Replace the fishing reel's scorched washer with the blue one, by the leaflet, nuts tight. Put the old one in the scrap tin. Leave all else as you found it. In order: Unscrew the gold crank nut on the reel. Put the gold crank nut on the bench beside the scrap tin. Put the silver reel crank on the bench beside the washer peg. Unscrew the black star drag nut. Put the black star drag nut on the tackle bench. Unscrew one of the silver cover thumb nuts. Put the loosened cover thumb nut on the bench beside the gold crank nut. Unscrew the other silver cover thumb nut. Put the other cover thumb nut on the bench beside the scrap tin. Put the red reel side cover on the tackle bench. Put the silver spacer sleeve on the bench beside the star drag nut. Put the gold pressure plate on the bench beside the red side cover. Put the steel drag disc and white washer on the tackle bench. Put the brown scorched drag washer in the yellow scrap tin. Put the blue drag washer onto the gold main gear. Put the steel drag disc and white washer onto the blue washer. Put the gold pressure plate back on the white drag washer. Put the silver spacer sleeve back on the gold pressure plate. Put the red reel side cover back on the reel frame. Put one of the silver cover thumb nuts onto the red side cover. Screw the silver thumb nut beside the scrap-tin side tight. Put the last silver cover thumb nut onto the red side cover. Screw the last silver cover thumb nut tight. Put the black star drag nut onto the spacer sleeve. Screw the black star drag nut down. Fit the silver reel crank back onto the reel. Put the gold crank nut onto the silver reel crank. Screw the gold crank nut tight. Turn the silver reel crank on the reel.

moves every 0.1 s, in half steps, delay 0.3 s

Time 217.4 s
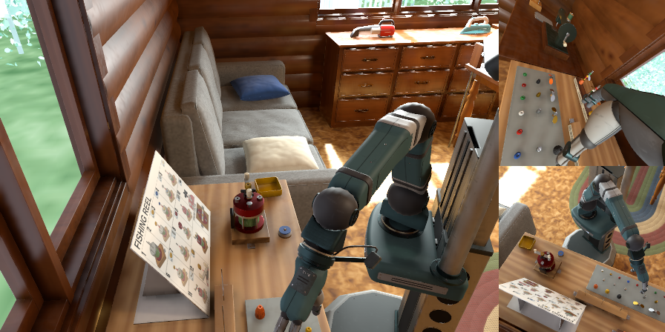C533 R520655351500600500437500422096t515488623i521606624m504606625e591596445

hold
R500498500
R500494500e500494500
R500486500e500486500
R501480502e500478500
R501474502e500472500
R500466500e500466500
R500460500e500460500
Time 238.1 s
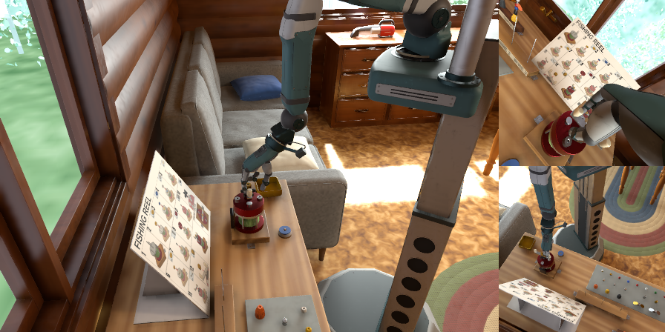C533 R501664475499600500404499473020t515527624i513580627m506544574e536523489

Ri503483496
hold
R504500499500500500500
Ri500497499
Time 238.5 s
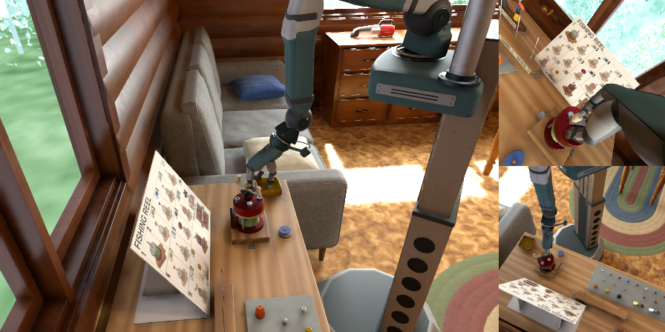C533 R505664477500600500404500473011t515527624i516563624m506544574e536523489

Ri499501500
Ri499503501
R500498500i499505501
R496492498i499506502
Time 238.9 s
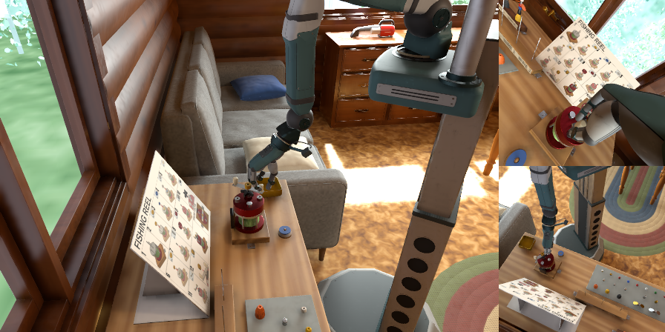C533 R505664476500600500404500473007t515527624i517555623m506544574e536524489

R490482497503498500500i499506502
R490474497506492501500i499506501
R491472502508488504500
R484480512512486506500
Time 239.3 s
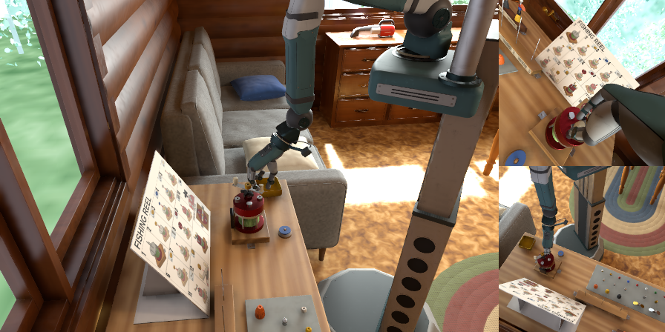C533 R505663476500600500404500473010t515527624i516561624m506544574e536523489

R473492521516482508500
R466500524519480508500
R465504527520478510500
R472508522516482508500
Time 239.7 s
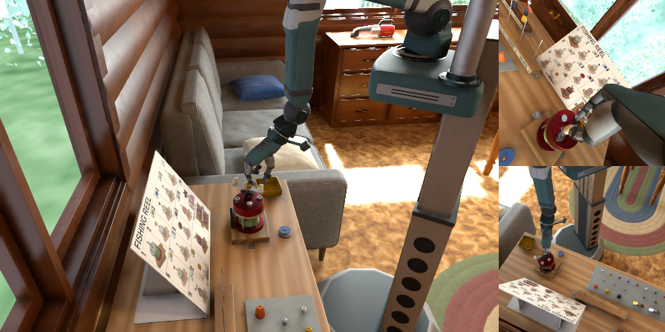C533 R503659477497600506406499466012t515527624i515565625m506544574e537518490

R480516516512488506500
R489526509507494502500
R495532507
R491524512500502500500
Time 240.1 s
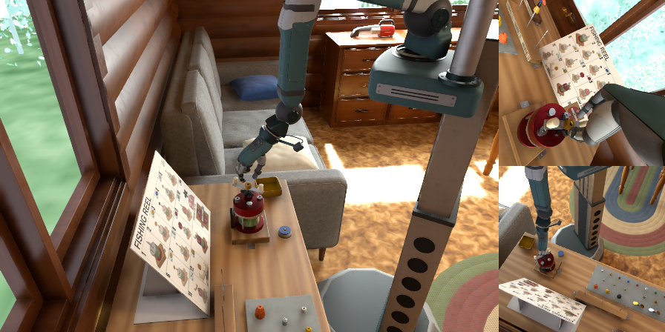C533 R495660483489598519412500452012t515527624i515565625m506544574e536520493

R490514520500506500500
R504506528500506500500
R521502527500504500500
R520498500500498500500
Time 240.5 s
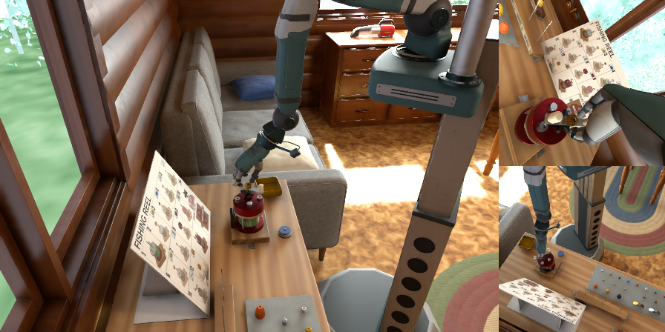C533 R493665485489597521413500451012t515527624i515565625m506544574e534525494

R513500472500494500500
R519500462500490500500
R527502466500490500500
R499500463500492500500
